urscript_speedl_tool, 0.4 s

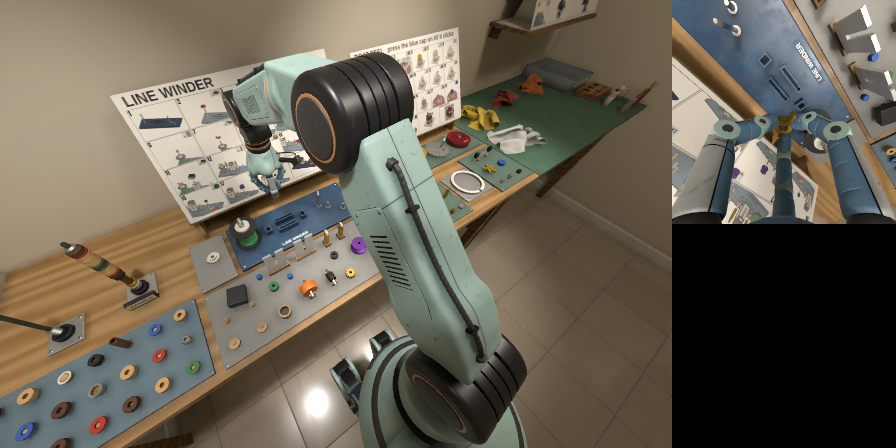R -189 502 501, 1 100 0, -59 0 -81, 14, tips 0 -16 146, 13 8 146, -12 7 146. Base. Camera 669, 0 80 60, 100 0 0

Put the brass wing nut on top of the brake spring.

speedl(in_tool([-0.067, 0.208, 0.004, 0.02, -0.01, -0.94]), a=5)
rq_move(255)
set_thumb([0.000, 0.000, 0.000])
set_index([0.000, 0.000, 0.000])
set_middle([0.000, 0.000, 0.000])
set_base([0.000, 0.000, 0.000])
